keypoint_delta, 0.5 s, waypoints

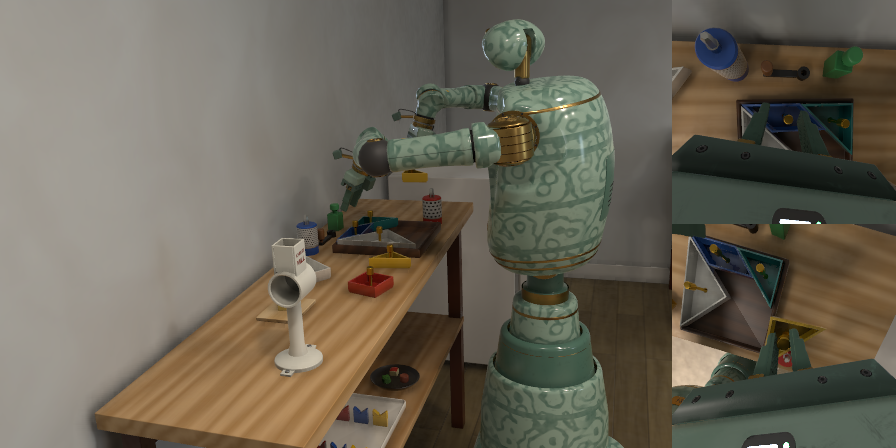R 200 514 2262, -31 95 -4, -14 0 99, 17. L -1 586 2105, -36 90 25, 55 -1 83, 40. Base. Camera 709, -2 29 96, 100 7 0

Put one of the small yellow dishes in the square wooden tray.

R495524469514499491505499453 L452496429449501449517500429 B500500500
